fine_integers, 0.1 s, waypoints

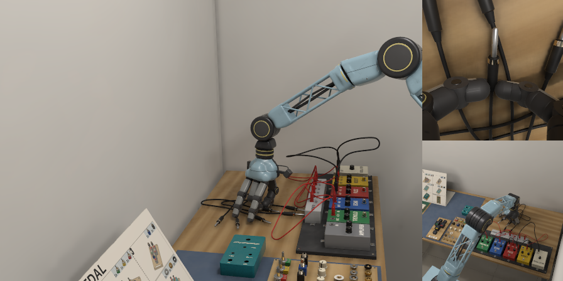R 803 -80 10, 4 9 -100, 27 96 9, 5, tips 0 -15 158, 30 107 170, 0 13 160, -30 106 170. Base. Camera 241 1500 722, 41 -87 -27, -91 -41 -5
80259,-7955,1001,4277,30780,1408,493,0,-1541,15812,3034,10680,17020,0,1282,15959,-3034,10641,17032,0,0,0

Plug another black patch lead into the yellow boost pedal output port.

80248,-7803,978,4323,30801,1340,1089,0,-1836,15763,3034,12471,15667,0,1595,16056,-3034,12518,15591,12,-2,1
